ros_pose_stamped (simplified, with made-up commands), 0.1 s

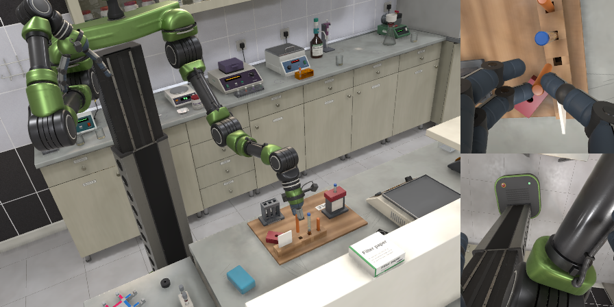R 250 -230 1627, 6 0 -100, 2 -100 0, 126, tips 0 -75 146, 12 74 147, -12 74 147. L 706 224 1068, -13 25 -96, 86 -46 -23, 9, tips 0 12 146, 12 -19 147, -12 -9 145. Base. Camera 1487 -518 1995, -73 46 -51, 59 79 -13
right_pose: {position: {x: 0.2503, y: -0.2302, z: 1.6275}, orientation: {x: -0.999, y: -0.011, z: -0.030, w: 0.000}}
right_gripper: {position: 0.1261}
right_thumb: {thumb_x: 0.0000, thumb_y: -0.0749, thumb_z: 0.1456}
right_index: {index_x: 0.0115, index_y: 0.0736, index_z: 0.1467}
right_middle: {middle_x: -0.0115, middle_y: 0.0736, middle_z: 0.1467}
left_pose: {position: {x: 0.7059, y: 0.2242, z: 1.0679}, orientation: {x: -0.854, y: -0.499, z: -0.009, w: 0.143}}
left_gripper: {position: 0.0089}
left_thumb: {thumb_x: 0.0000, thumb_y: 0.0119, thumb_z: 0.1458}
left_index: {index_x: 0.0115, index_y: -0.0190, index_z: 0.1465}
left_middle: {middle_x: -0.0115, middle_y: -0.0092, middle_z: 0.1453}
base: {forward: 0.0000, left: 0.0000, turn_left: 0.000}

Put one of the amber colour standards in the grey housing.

right_pose: {position: {x: 0.2497, y: -0.2302, z: 1.6276}, orientation: {x: -0.999, y: -0.011, z: -0.030, w: 0.000}}
left_pose: {position: {x: 0.6580, y: 0.2214, z: 1.1016}, orientation: {x: -0.876, y: -0.461, z: -0.011, w: 0.140}}
left_gripper: {position: 0.0000}
left_thumb: {thumb_x: 0.0000, thumb_y: 0.0048, thumb_z: 0.1430}
left_index: {index_x: 0.0115, index_y: -0.0193, index_z: 0.1466}
left_middle: {middle_x: -0.0115, middle_y: 0.0000, middle_z: 0.1415}
